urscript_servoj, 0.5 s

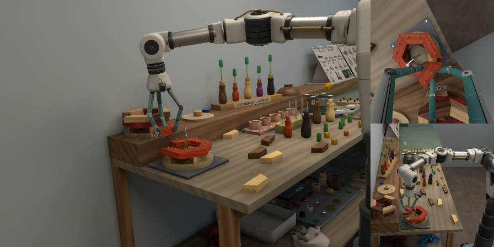R joints 98 4 -105 43 -83 89 -164, 688 0 137, 4 -15 -99, 93 37 -2, 35, tips 0 -32 199, 16 11 198, -18 11 198. Torso joints 379. Base. Camera -88 832 403, 62 -75 -22, -78 -62 -7
servoj([1.7152, 0.0762, -1.8253, 0.7587, -1.4555, 1.5457, -2.8618])
rq_move(204)
set_thumb([0.000, -0.032, 0.199])
set_index([0.016, 0.011, 0.198])
set_middle([-0.018, 0.011, 0.198])
set_torso([0.379])
set_base([0.000, 0.000, 0.0000])

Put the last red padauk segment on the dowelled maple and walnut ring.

servoj([1.6642, 0.0472, -1.8381, 0.7027, -1.4785, 1.4942, -2.8887])
rq_move(226)
set_thumb([0.000, -0.022, 0.198])
set_index([0.016, 0.004, 0.197])
set_middle([-0.017, 0.005, 0.197])
